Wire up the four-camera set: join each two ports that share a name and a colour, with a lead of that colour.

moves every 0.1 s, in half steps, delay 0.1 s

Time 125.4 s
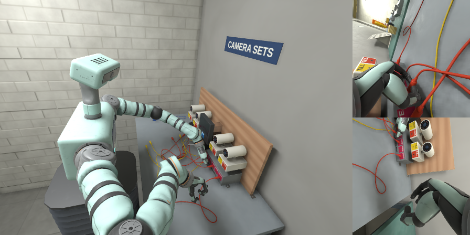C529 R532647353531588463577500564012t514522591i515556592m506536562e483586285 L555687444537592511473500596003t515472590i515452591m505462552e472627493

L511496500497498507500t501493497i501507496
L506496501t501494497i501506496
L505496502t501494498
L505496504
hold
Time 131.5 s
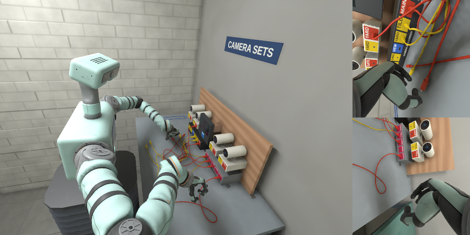C529 R532647353531588463577500564012t514522591i515556592m506536562e483586285 L502687513480587544409500458012t515478590i514444592m505463562e433625527

hold
hold
L496514498
L496528498
L496528498
L496524500t500497500i500503500
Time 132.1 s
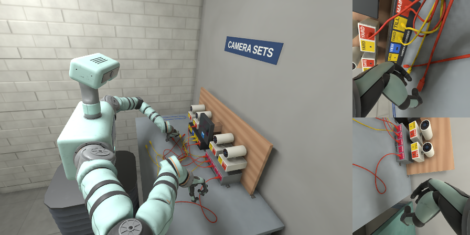C529 R532647353531588463577500564012t514522591i515556592m506536562e483586285 L502691512480587544409500458012t515478590i514444592m505463562e433628526

L497516501t500495500i501505500
L498510499
Li501505500
Lt500498500i500505500
Li500505500
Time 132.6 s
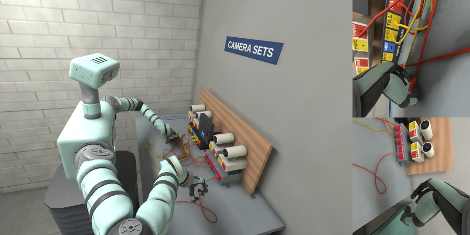C529 R532647353531588463577500564012t514522591i515556592m506536562e483586285 L502695512480587544409500458005t515473591i515449592m505463562e433629525

Lt500498500i500503500
L497500501t500499499i500503499
Lt501493496i502508495m500500498
Lt502487492i503513491m500500497
Lt502486492i503513491
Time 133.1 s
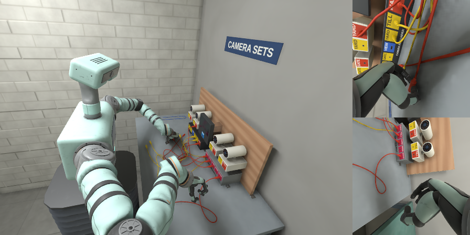C529 R532647353531588463577500564012t514522591i515556592m506536562e483586285 L502695512480587544409500458002t515472590i516452591m505463561e433630525

Lt502485492i503515491m500500497
Li503514492
L498496499m500500497
L498480499
L500460496t501487493i503513492m500500497
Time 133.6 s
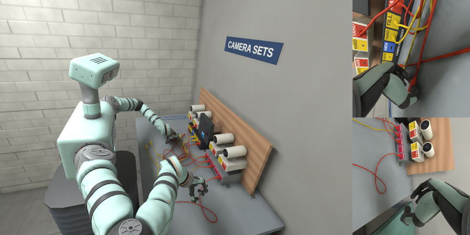C529 R532647353531588463577500564012t514522591i515556592m506536562e483586285 L502695512480587544409500458002t515472590i515452591m505463557e433629526

L499442487500502500500t501491495i502509495
L500430476500506500500t500494497i501507497m500500498
L502430455498520499500t500493496i501507496m500500498e510468507
L505438434498534499500t500491496i501509495m500499498
L507456418498540499500t501490495i502510494
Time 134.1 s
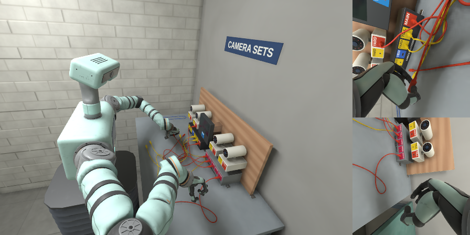C529 R532647353531588463577500564012t514522591i515556592m506536562e483586285 L503679504485588546405501469002t515472590i515452592m505463554e435622528

L511474404497542501500t501488494i502512493
L514484399497542501500t502487493i503513492
L516488398497540501500t502485492i503514490
L518490399498538499500t502487494i501513492e549512469
L519492401496538498500t502489495i502511493
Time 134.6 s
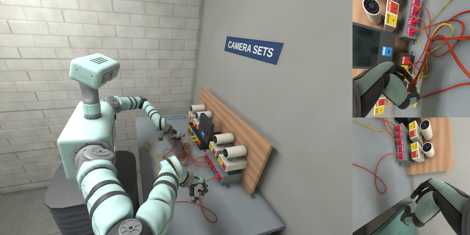C529 R532647353531588463577500564012t514522591i515556592m506536562e483586285 L508673478503588546400500507002t514472590i516453591m505462553e445625521

L523492403496538500500t502488494i502512492
L525494404497538501500t502486493i502513491
L527496403497538501500i503514490
L531498404496540500500
L534500408496542500500e543496456
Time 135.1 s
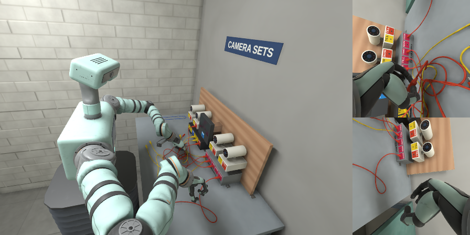C529 R532647353531588463577500564012t514522591i515556592m506536562e483586285 L517672450519589541410500543002t514472590i516453591m505462553e459628510

L536502409497542501500
L539504410497544503500
L542508414495548502500
L547508422495550502500
L551512437497552503500
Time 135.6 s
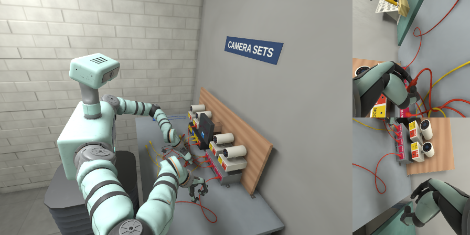C529 R532647353531588463577500564012t514522591i515556592m506536562e483586285 L529674425531591528436499577002t514472590i515453591m505462553e470626496

L562516464497544501500
L571516492497534501500
L574518510497526501500
L573518519497520501500
L566520520498516499500
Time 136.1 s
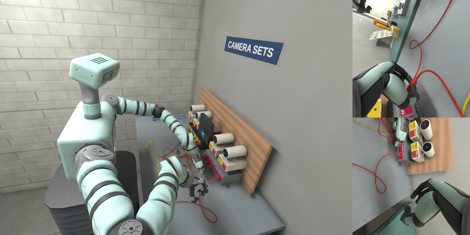C529 R532647353531588463577500564012t514522591i515556592m506536562e483586285 L548680419537592515466499594002t514472590i515453591m505462553e477621485

L557522520498512499500
L540526518498506499500
L526524511
L512514507
L500504504
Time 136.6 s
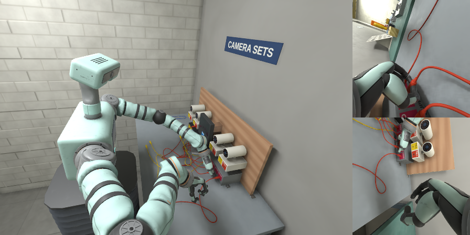C529 R532647353531588463577500564012t514522591i515556592m506536562e483586285 L560687422537592510474500596002t514472590i515453591m505462553e478627475

Lt503488494i503513492
Lt502492497i502509495
Lt501495498i501506496
hold
L497496503i501507496
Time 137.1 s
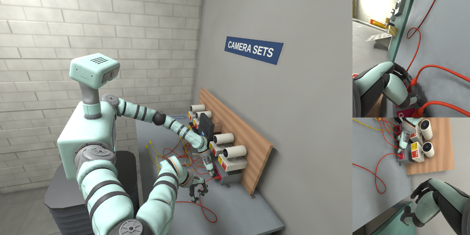C529 R532647353531588463577500564012t514522591i515556592m506536562e483586285 L560687422538592511473500596002t515472590i516452592m505462553e478627475

hold
L495496502
hold
L497496503
hold
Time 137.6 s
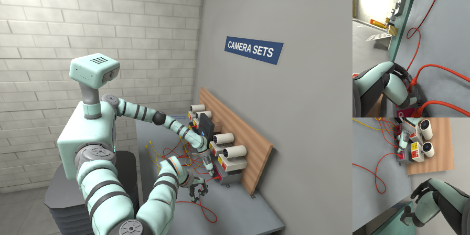C529 R532647353531588463577500564012t514522591i515556592m506536562e483586285 L560687422538592511473500596002t515472590i516452592m505462553e478627476

L501494503
L510494502501498498500
L514494504
L509496504
L505496502
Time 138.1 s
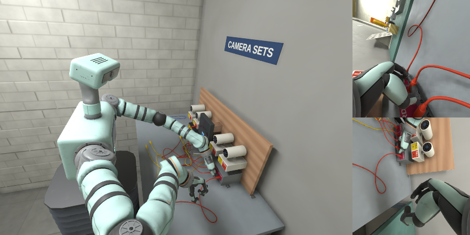C529 R532647353531588463577500564012t514522591i515556592m506536562e483586285 L563687423538592511472499596002t515472590i516452592m505462553e479627473

L505496504
L503496503
Lt502493497i501508495
Lt501492496i501509494
Lt501490496i501511493
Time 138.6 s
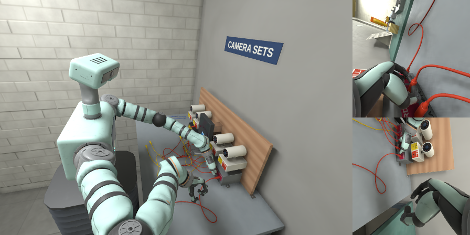C529 R532647353531588463577500564012t514522591i515556592m506536562e483586285 L564686423538592511472500596002t516472590i516453591m505462553e479627471

Lt501488495i501512492
Lt501487494i502513491
Lt501485493i501514490
hold
L500496504t502484492i502515489
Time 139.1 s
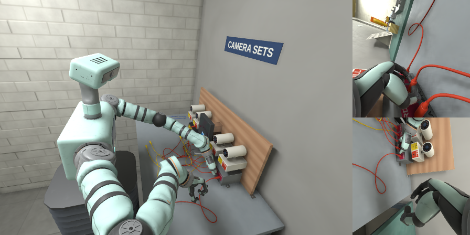C529 R532647353531588463577500564012t514522591i515556592m506536562e483586285 L564687423538592511473500596002t515472590i516453591m505462553e479627471

L505496509i503515489
L507496510
L509496510
L510498513
L511498516
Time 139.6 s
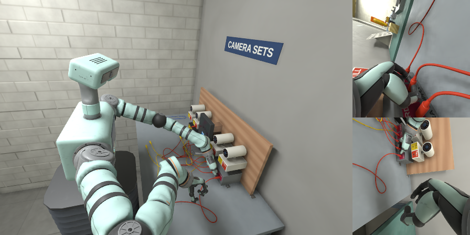C529 R531647352531588463577500564012t514522591i515556592m506536562e484586285 L565687423538592511473500596002t517471590i515452591m505462553e479627468

L512496516
L511496516
L511496516501498498500
hold
hold
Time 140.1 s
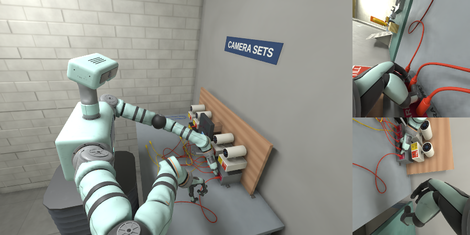C529 R531647352531588463577500564012t514522591i515556592m506536562e484586285 L566687424539591511473499596001t518471589i516452591m505462553e480627466

L505496509500500500500
L501496503t499489494i502513492
L497496501500500500500t500496498i501505498
Lt500501500i500499500
L497496501
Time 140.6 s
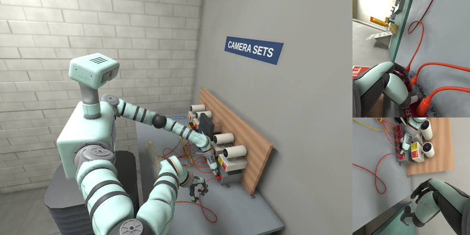C529 R532647353531588463577500564012t514522591i515556592m506536562e484586285 L566687424539591511474499597002t518472589i516452591m505462553e480627467

L493494501t500502500i499498500
L479486497t499502500i499497500
L462478492t499505501i499493500m500500501
L438476486t498505501m500501505e494476569
L420474483t497503501m500502506e493468571
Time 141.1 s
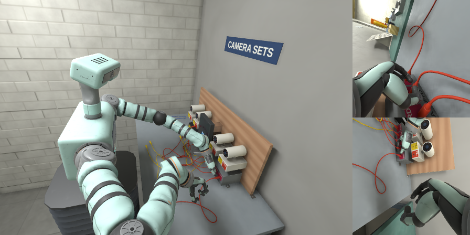C529 R532647353531588463577500564012t514522591i515556592m506536562e483586285 L559683422539591512474499596010t517477590i515445592m505463554e479624479

L408476481500496500500m500501506e487472564
L402478484500492500500m500500505
L403480488499486502500
L404482500499480502500m500500503
L413484530500470500500
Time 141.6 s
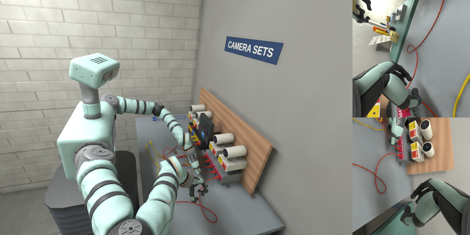C529 R532647353531588463577500564012t514522591i515556592m506536562e483586285 L534678418538591516463499593012t515478591i515443592m505464561e473621494

L422488560501462498500m500500501
L429494578501460498500
L436496586501462498500
L444498593501464498500
L453498597503466499500
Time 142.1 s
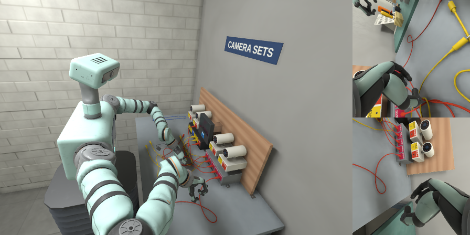C529 R532647353531588463577500564012t514522591i515556592m506536562e483586285 L515677439532590528434500575012t515478591i515443592m505464562e458626512

L459498600503466499500
L463498604503466499500
L471498607503466499500
L478498606503466499500
L484498607503466499500
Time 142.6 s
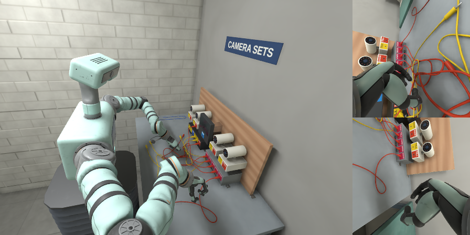C529 R532647353531588463577500564012t514522591i515556592m506536562e483586285 L506677467523590538414500550012t515478591i515443592m505464562e439623525

L490498607503466499500e450468530
L495498607504466500500e458466525
L501498607504466500500e463472519
L508498606503464499500e473478512
L514498607503460499500
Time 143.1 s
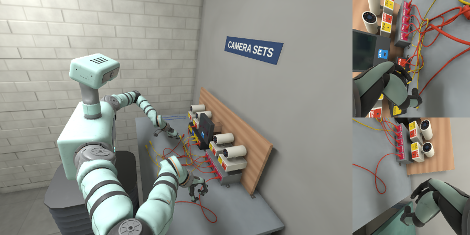C529 R532647353531588463577500564012t514522591i515556592m506536562e483586285 L505677497509589545402500519012t515478591i515443592m505464562e427615532

L520510600503458499500
L527522588503456499500
L538530563504462500500
L545532537504472500500
L542528518503482499500
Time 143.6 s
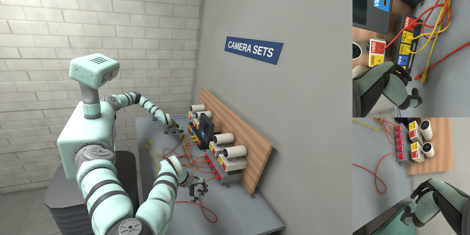C529 R532647353531588463577500564012t514522591i515556592m506536562e483586285 L513684519492588547401500483012t515478591i515443592m505464562e432620529

L534522506500492500500
L517510501500498500500
hold
L499498497
hold
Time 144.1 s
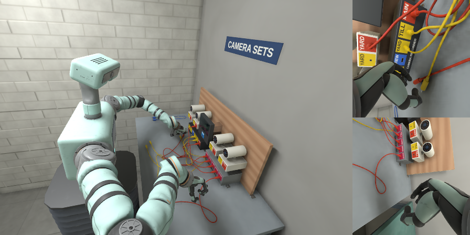C529 R532647353531588463577500564012t514522591i515556592m506536562e483586285 L518687520490588547402500479012t515478591i515443592m505464562e436623527

L498498499
L493504506
L490512513502502501500
L489514515
L487514514501502498500
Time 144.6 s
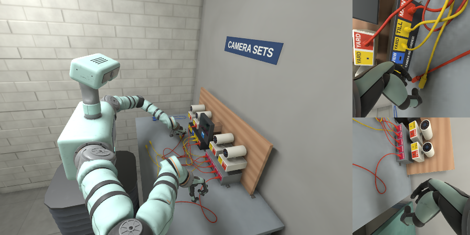C529 R532647353531588463577500564012t514522591i515556592m506536562e483586285 L516690522490587548402500480012t515478591i515443592m505464562e435624527

L492512509
L497512503
L498512499
L499512497
L499508493
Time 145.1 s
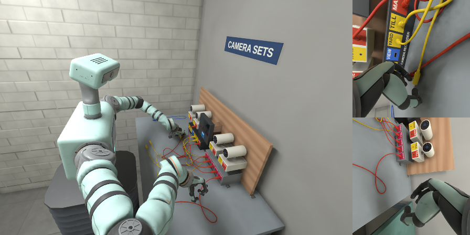C529 R532647353531588463577500564012t514522591i515556592m506536562e483586285 L515693523491587549402501481011t515478591i514444591m505464562e434625527

L499508487e511502494
L502508486i500499501
L504508486
L502508486
L500504489t500497500i500501501
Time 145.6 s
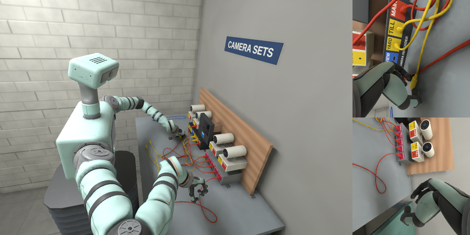C529 R532647353531588463577500564012t514522591i515556592m506536562e484586285 L516694519492587548402501481011t515478591i514444591m505464562e436626526

L499502493t500495500i500504501
L498502495i500504501
Li500505501
Lt500498500i501505500
Li501506500
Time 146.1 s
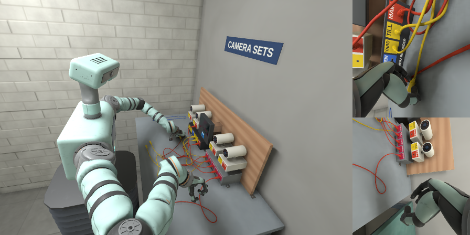C529 R532647353531588463577500564012t514522591i515556592m506536562e483586285 L516695518491587548402501481004t515473591i515448592m505464562e436627525

Lt500498500i501506500
Lt500502499i500501499
Lt500495497i501507496m500500499
Lt502488493i503513492m500500497
L497500501t502484491i503516490
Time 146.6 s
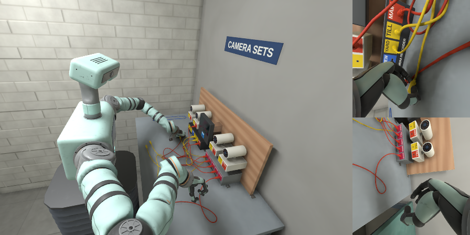C529 R532647353531588463577500564012t514522591i515556592m506536562e483586285 L517695518491587548402501481002t515472590i515451591m505464561e436627525

Lt502485492m500500497
Lm500500497
hold
Lm500500497
hold
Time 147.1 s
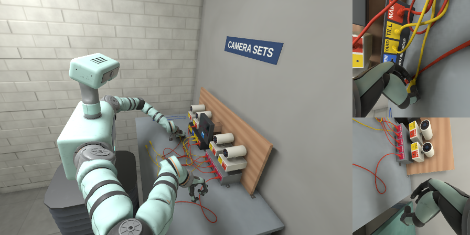C529 R532647353531588463577500564012t514522591i515556592m506536562e483586285 L517695518491587548402501481001t515471589i516452591m505464557e436627525

hold
Lm500500498
L498498499
hold
Lt502486493m500499498
hold
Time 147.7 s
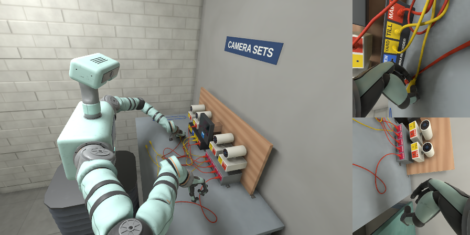C529 R532647353531588463577500564012t514522591i515556592m506536562e483586285 L517695518491587548402501481001t515471589i516452591m505463554e436627525

Li502515491
Lt501490495i501511494m500500502
Lt500499499i500501498m500501506
Lt500506501i499493500m500501507
Lt500507502i496491500m500499506
L499498502t500507502i497491501m500500505
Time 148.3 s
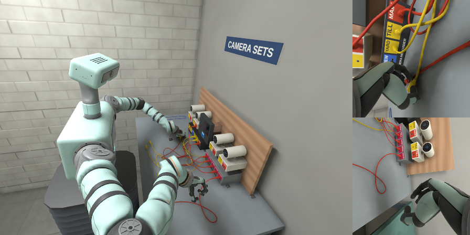C529 R532647353531588463577500564012t514522591i515556592m506536562e483586285 L516695518491587548402501481005t514474590i517449591m505464559e437627525

Lt500504501i497493501
Li497495500
Li498497500
L497500503
L497502503t500498500i499501500
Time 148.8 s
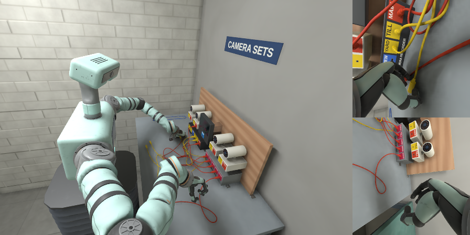C529 R532647353531588463577500564012t514522591i515556592m506536562e483586285 L517695518491587548402501481014t514478591i514440592m505464563e436627525

L497502503t500495500i500505500
Li501505500
Lt501497500i501505500
Li501505500
Li501505500
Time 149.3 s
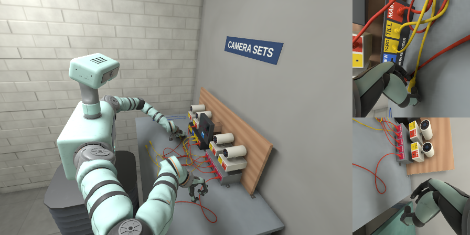C529 R532647353531588463577500564012t514522591i515556592m506536562e484586285 L517695519491587548402501481008t514474590i514444591m505464563e436627525

Li500505500
Lt500499500i500505500
Lt500498500i500505500
Lt500497500
Li500505500
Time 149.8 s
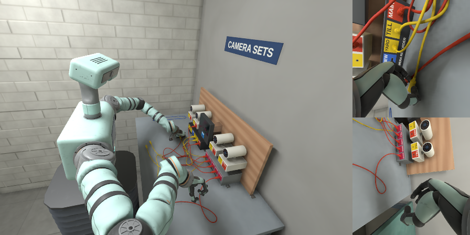C529 R532647353531588463577500564012t514522591i515556592m506536562e483586285 L517695519491587548402501481004t514473590i515450591m505464563e436627525

Lt501497498i501505498m500500499
Lt501490495i502510495m500500497
Lt502484491i503515490
Lt502485492i503515491m500500497
Lm500500497
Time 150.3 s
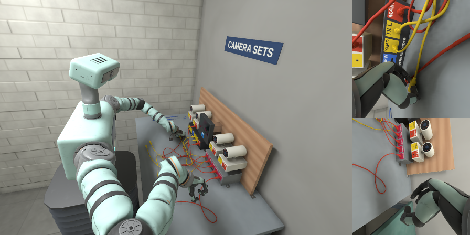C529 R532647353531588463577500564012t514522591i515556592m506536562e483586285 L517695519491587548402501481002t515471590i516451591m505464560e436627525

hold
Lm500500497
hold
hold
Lm500500498
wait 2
L494484499t502484491i503516490m500499498
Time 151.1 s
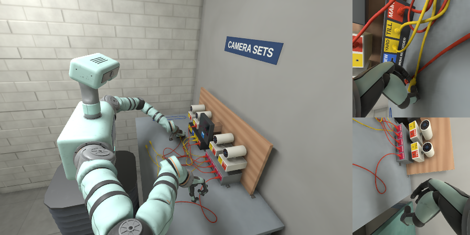C529 R532647353531588463577500564012t514522591i515556592m506536562e483586285 L517695519491587548402501481002t515471590i516451591m505463555e436627525

L492464499
L495452498
L495454498t501489495i502511494m500499499
L496470498t501492496i501508496
hold
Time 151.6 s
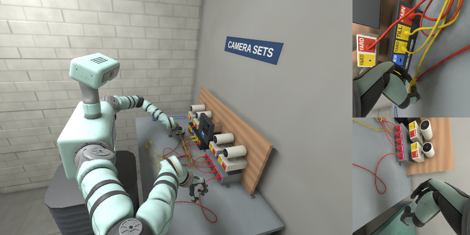C529 R532647353531588463577500564012t514522591i515556592m506536562e483586285 L515686519491587548402501481002t515471590i516451592m505462553e434622528

hold
hold
hold
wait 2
L499498497
hold
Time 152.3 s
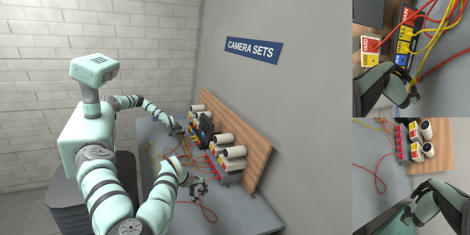C529 R532647353531588463577500564012t514522591i515556592m506536562e483586285 L515686519491587548402501481002t515471590i515451592m505462552e435622527

hold
hold
hold
L494496499
L479488497
L467476496500502500500
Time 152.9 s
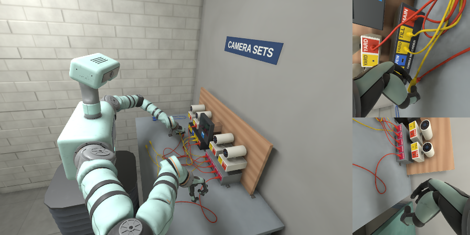C529 R532647353531588463577500564012t514522591i515556592m506536562e483586285 L514685518491587548402501481002t515471590i515451592m505462552e433622528

L468464503500508500500
L476454509498516499500i502509495
L490454509497530501500
L504460500496544500500
L519462471496556500500t501491495i502510494
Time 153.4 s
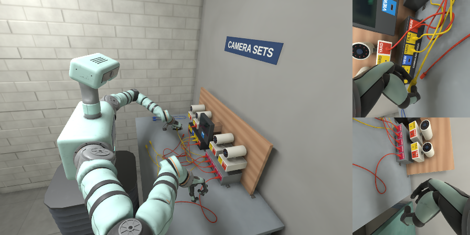C529 R532647353531588463577500564012t514522591i515556592m506536562e483586285 L510675519502588547400500504002t515471590i516452592m505462552e424611533

L528462440496560500500t501489494i502511493e508466501
L532468416495554502500t501487493i501513492e528482495
L535472404495544502500t502486493i501514491e542500488
L536474398497538501500t502484491i503515490e554508482
L534476397497534501500t502485492e560508478
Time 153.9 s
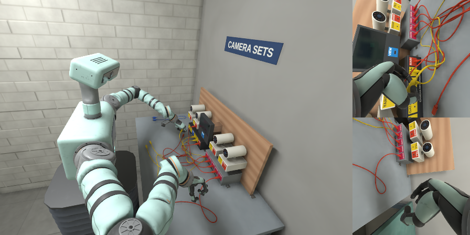C529 R532647353531588463577500564012t514522591i515556592m506536562e484586285 L520667497522590539413500549002t515471590i515452591m505462552e432608531

L531482398497530501500t501490495i502511494e561506476
L531482398497528501500t501493497i501508496
L531482398497526501500
L530484397497526501500
L530484397497524501500
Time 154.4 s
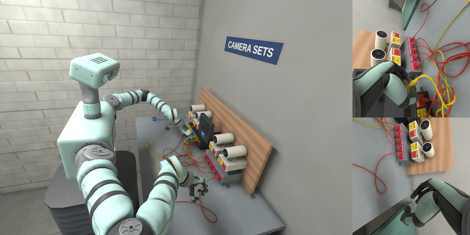C529 R532647353531588463577500564012t514522591i515556592m506536562e483586285 L530663468530591531429500570002t514471590i515452592m505462552e450610522

L530484397497524501500
L528484396498524499500t503491496i502509494
L528486396498524499500t503489495i502511493
L528488396497526501500t504487494i503512492
L530488397497526501500t504486493i502514491
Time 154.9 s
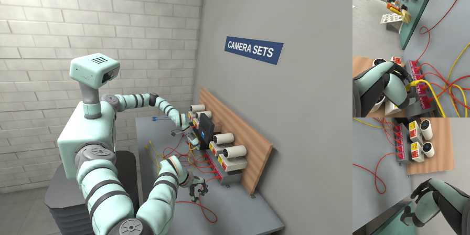C529 R532647353531588463577500564012t514522591i515556592m506536562e483586285 L540660439535591522447500585001t512471590i518453592m505462552e467611506

L532494401497528501500t505484491i501515489
L538502408499530502500t507483491
L551508437497528501500
L563510471498522499500
L556512492498512499500
